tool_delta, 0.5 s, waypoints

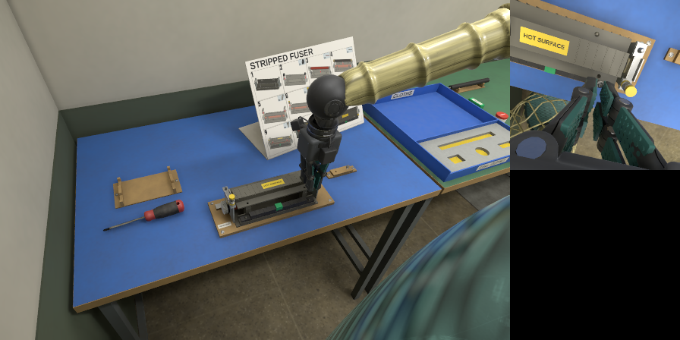R 155 556 552, 0 100 0, 93 0 36, 8. Base. Camera 671, 2 69 72, 100 -3 0

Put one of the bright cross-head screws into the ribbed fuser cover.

R500500526500500500492 B500500500
